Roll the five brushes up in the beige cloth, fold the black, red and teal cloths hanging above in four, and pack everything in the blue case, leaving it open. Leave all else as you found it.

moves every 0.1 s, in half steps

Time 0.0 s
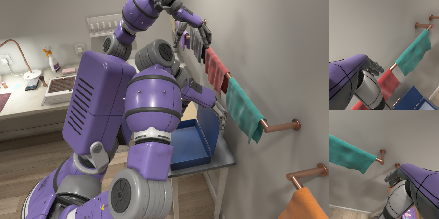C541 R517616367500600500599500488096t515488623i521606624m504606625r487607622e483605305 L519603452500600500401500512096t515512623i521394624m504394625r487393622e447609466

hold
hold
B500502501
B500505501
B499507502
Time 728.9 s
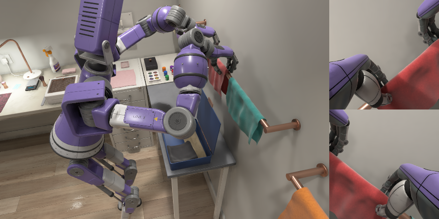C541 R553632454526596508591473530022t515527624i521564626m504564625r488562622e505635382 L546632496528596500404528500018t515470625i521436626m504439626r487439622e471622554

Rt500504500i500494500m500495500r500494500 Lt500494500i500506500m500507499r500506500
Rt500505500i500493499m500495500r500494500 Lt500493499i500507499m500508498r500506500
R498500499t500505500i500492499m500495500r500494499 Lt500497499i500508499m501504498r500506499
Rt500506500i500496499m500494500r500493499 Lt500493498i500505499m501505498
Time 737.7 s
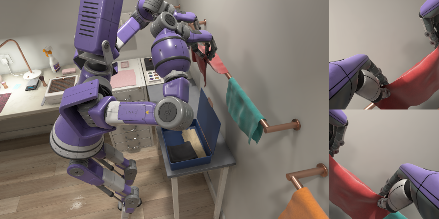C541 R532614450533594510589466530000t515539624i522553626m504553625r488551621e500619376 L525614492535594500406535499000t515459624i521445625m503449625r488447621e464611556

R456516493502500494500e481486465 L456518493500500494500
R456522493502500494500e484494469 L456524493500500494500
R462534495502500494500i499493497 L462536495500500494500
R470542494501500496500 L474544497
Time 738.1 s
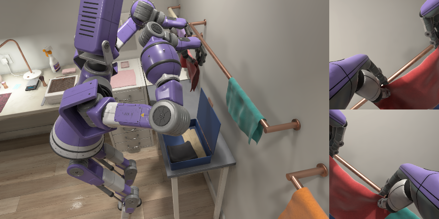C541 R524619449537592512587461529000t515539624i521553626m504553625r488551621e497618370 L516620491540592500408540500000t515459624i521445625m503449625r488447621e461613560

R486552497 L488554498501500498500
R500560500503500499500 L502560501
R510570502 L510568502
R515572501500500500500 L516570504
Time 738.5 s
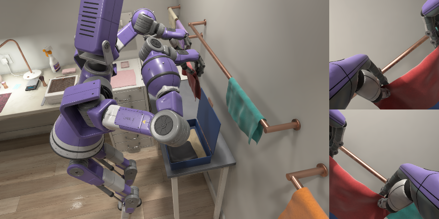C541 R524632449538592513587460529000t515539624i521553626m504553625r488551621e497625367 L517632491540592500408540500000t515459624i521445625m503449625r488447621e461619562

R518572504 L518574502
R518572504499500502500 L518572502499500502500
R518574504e494538487 L518572502e499534508
R516572502 L516572504
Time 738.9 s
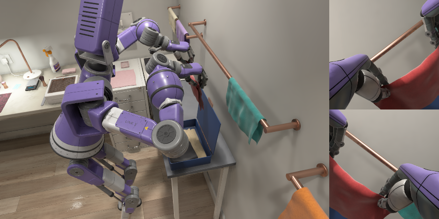C541 R528647450537592512587461529000t515539624i521553626m504553625r488551621e497634365 L521647492539592500408539500000t515459624i521445625m503449625r488447621e461628564

R515572501499500502500 L514572503
R512572502e496552494 L512574502499500502500
R509572503499500502500 L508572501
R506576500499500502500 L506574500499500502500
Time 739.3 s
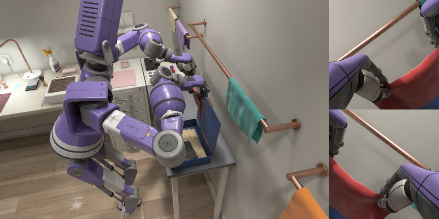C541 R530662450536593512588462529000t515539624i521553626m504553625r488551621e496644363 L523662492538592500408538499000t515459624i521445625m503449625r488447621e461636564

R504574499499500502500 L504574501501500503500e497534501
R502572501499500502500 L502572501501500504500
R502566501499500502500 L502564501
R502558501499500502500 L502556501
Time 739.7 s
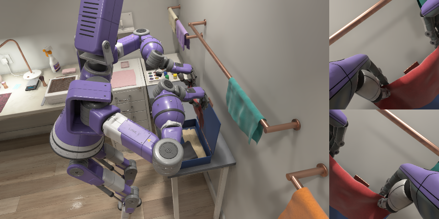C541 R530676450535593511588464529000t515539624i521553626m504553625r488551621e493652362 L523676492536593500407536499000t515459624i521445625m503449625r488447621e460643565

R502538501 L502538501
R500524500499500502500 L500524500
R500510500 L500510500
L500504500499500502500
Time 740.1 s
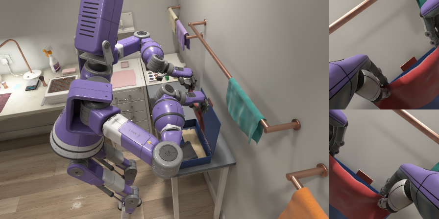C541 R530681450534593511589464529000t515539624i521553626m504553625r488551621e493655362 L523681492536593500407536500000t515459624i521445625m503449625r488447621e460647565

hold
hold
hold
hold
